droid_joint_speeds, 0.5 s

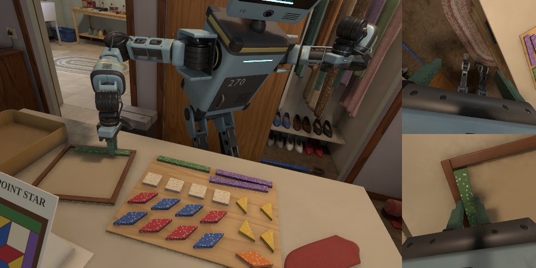R joints 116 136 -115 117 -102 69 -75, 101 -614 810, -1 0 -100, 85 -53 0, 23. L joints 122 36 -66 114 107 -113 83, 406 149 1112, 0 0 -100, 0 -100 0, 110. Torso joints 417. Base. Camera 859 -741 1362, -69 49 -53, 52 85 11

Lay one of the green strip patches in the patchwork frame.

[0.00, 0.00, 0.00, 0.00, 0.00, 0.00, 0.00, 0.66, 0.00, 0.00, 0.00, 0.00, 0.00, 0.00, 0.00, 0.00, 0.000, 0.000, 0.000, 0.000]
